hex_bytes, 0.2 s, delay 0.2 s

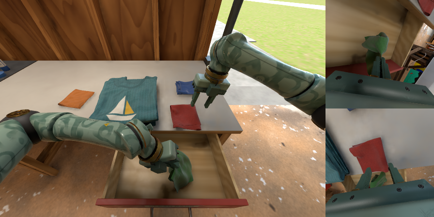R 152 325 343, -15 99 0, 99 15 -1, 49. L 41 421 138, 54 84 -1, 84 -54 0, 3. Base. Head 0 46. Camera 1241, 0 72 70, 100 0 0

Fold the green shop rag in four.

8008008008008008008E67F772B7D7800800800F50800800800800800
